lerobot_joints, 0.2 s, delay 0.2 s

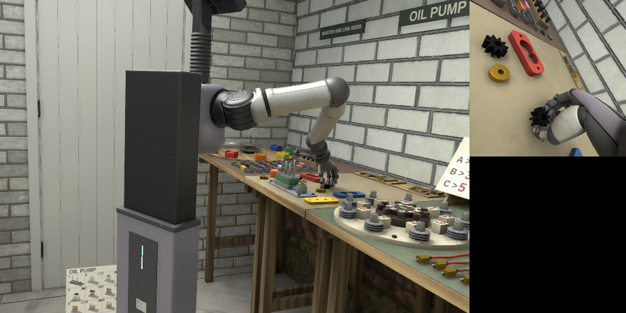R joints 119 51 31 107 -131 -41 86, 531 -242 866, -1 -7 -100, 99 -14 0, 27, tips 13 20 104, 17 60 105, 3 60 105, -11 57 102. Torso joints 776. Base. Camera -904 -886 1203, 78 60 -16, 61 -79 6
{"j1.pos": 119.4, "j2.pos": 51.4, "j3.pos": 31.3, "j4.pos": 107.4, "j5.pos": -130.8, "j6.pos": -41.1, "j7.pos": 85.7, "grip.pos": 34, "thumb_x.pos": 12.6, "thumb_y.pos": 20.1, "thumb_z.pos": 104.2, "index_x.pos": 17.3, "index_y.pos": 59.9, "index_z.pos": 105.2, "middle_x.pos": 3.4, "middle_y.pos": 59.9, "middle_z.pos": 104.5, "ring_x.pos": -10.7, "ring_y.pos": 57.1, "ring_z.pos": 101.9, "t1.pos": 775.7, "forward.pos": 0.0, "left.pos": 0.0, "turn_left.pos": 0.0}

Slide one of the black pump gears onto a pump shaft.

{"j1.pos": 124.0, "j2.pos": 52.3, "j3.pos": 30.6, "j4.pos": 109.6, "j5.pos": -126.8, "j6.pos": -42.7, "j7.pos": 82.6, "grip.pos": 12, "thumb_x.pos": 13.8, "thumb_y.pos": 30.6, "thumb_z.pos": 101.8, "index_x.pos": 17.4, "index_y.pos": 51.8, "index_z.pos": 104.0, "middle_x.pos": 3.4, "middle_y.pos": 56.6, "middle_z.pos": 104.4, "ring_x.pos": -10.7, "ring_y.pos": 54.8, "ring_z.pos": 101.9, "t1.pos": 775.8, "forward.pos": 0.2, "left.pos": 0.0, "turn_left.pos": 0.0}
